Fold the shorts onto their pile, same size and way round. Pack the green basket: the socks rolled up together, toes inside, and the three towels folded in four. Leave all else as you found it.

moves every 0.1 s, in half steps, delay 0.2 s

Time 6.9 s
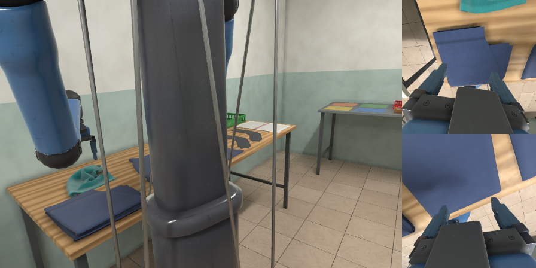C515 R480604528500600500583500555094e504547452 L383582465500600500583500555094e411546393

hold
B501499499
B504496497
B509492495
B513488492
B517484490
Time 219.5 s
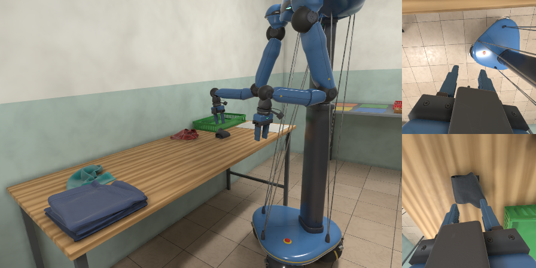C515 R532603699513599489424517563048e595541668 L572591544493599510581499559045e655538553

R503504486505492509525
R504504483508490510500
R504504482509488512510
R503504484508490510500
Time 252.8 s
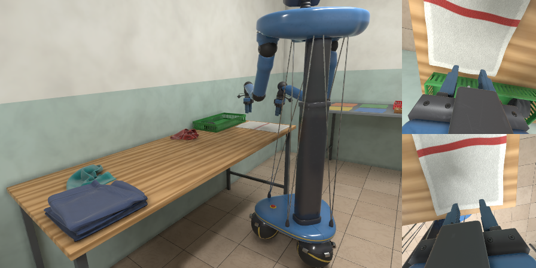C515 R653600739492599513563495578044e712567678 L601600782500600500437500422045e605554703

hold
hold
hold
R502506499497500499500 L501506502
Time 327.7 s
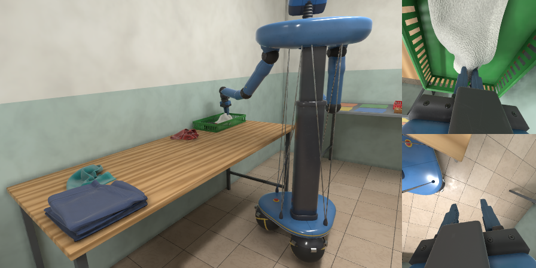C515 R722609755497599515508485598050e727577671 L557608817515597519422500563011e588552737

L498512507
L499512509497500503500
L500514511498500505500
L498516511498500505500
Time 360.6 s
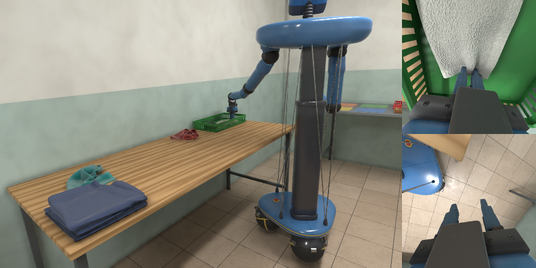C515 R722609755497599515508485598050e727577671 L569625820500600500427500568012e595543749

hold
hold
hold
L499500498501500497500
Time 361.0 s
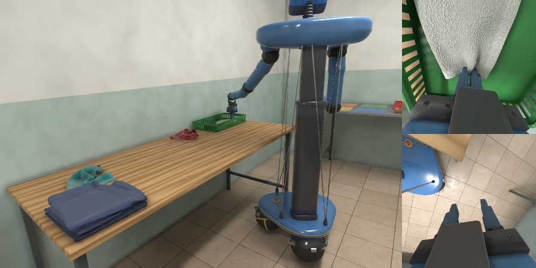C515 R722609755497599515508485598050e727577671 L569625821500600500427500568008e595542750

L499494498505500496500
L497484499508500493500
L497474497508500493500
L498466494509498490500
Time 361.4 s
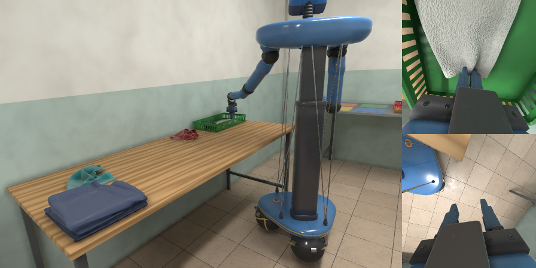C515 R722609756497599515508485599050e727577671 L568624821503600503427500568008e595546746

L498464494513498489500
L495464493513498489500
L497464491511500489500
L495464491511500489500
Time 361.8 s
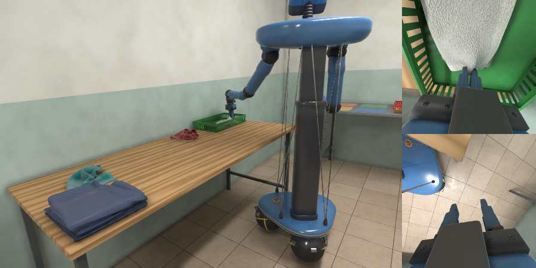C515 R722609755497599515508485598050e727577671 L568617820509599511426499567008e594551741

L495466491511498489500
L491468488511498489500
L490468485511498489500
L489468481509498490500
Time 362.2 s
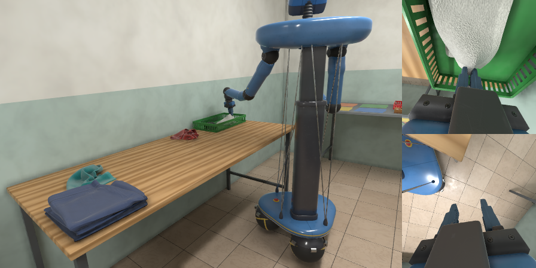C515 R722609755497599515508485598050e727577671 L566608817518596521425499566008e592556734

L487468481509498490500
L487470481510498492500
L486472480510498492500
L483474478510498492500
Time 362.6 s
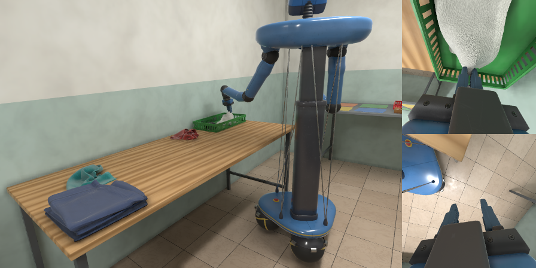C515 R722609755497599515508485598050e727577671 L564602814524593528424500565008e591558730

L485478478507498491500
L483478478507498491500
L483478477510498492500
L482480475508498493500
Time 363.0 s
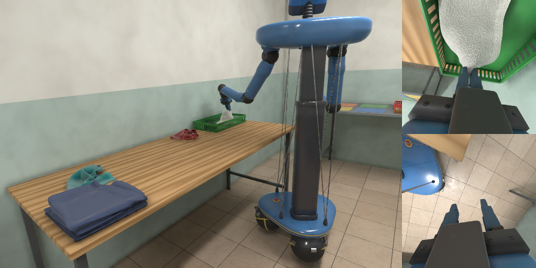C515 R722609755497599515508485598050e727577671 L560597809529589534423500564008e589560725

L480482475508500493500
L480480475508500493500
L479482473508500493500
L479484472509498495500
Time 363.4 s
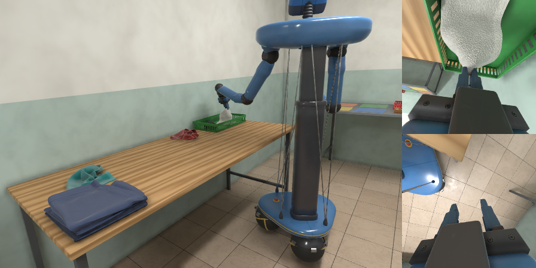C515 R722609755497599515508485598050e727577671 L556592803534585541423500563008e587562720

L479488472508498493500
L479490473506500493500
L479488473506500493500
L479490473508500493500
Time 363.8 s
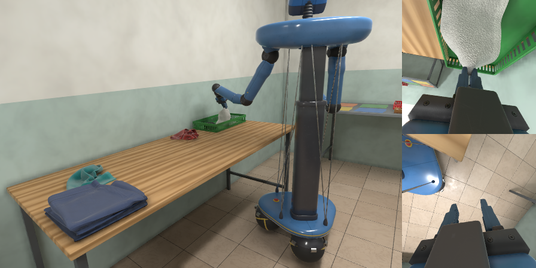C515 R722609755497599515508485598050e727577671 L551589797537580546422500563008e584563716

L479490472509500495500
L479492472507500495500
L479492472506500493500
L482494475506500493500
